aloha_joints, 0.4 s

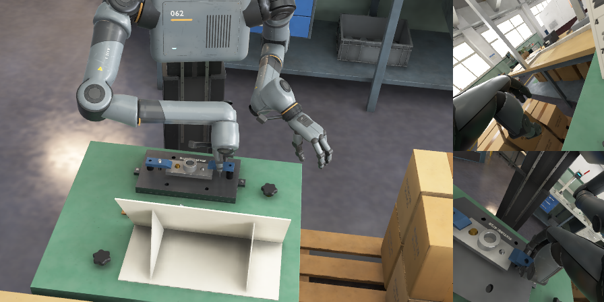R joints 57 28 -78 108 97 -79 -83, 304 51 78, 0 0 -100, -97 23 0, 23, tips 17 26 123, 25 66 124, 6 66 124, -13 42 57. L joints -40 15 -23 134 -51 -65 69, 364 310 132, 25 22 -94, -70 -63 -33, 58, tips 16 -9 124, 27 -84 125, 6 -84 124, -13 -41 67. Torso joints 756. Base. Camera 1655 -152 1350, -74 12 -67, 12 99 5
[-0.692, 0.267, -0.401, 2.342, -0.883, -1.141, 1.203, 0.61, 0.016, -0.009, 0.124, 0.027, -0.084, 0.125, 0.006, -0.084, 0.124, -0.013, -0.041, 0.067, 0.991, 0.497, -1.368, 1.880, 1.688, -1.377, -1.441, 0.24, 0.017, 0.026, 0.123, 0.025, 0.066, 0.124, 0.006, 0.066, 0.124, -0.013, 0.042, 0.057, 0.756, 0.000, 0.000, 0.000]

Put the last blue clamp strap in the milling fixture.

[-0.692, 0.267, -0.401, 2.342, -0.883, -1.140, 1.204, 0.61, 0.017, -0.009, 0.124, 0.027, -0.084, 0.125, 0.006, -0.084, 0.124, -0.013, -0.041, 0.067, 0.978, 0.486, -1.382, 1.857, 1.673, -1.367, -1.458, 0.09, 0.018, 0.041, 0.119, 0.025, 0.060, 0.123, 0.006, 0.059, 0.121, -0.013, 0.041, 0.058, 0.756, 0.000, 0.000, 0.000]
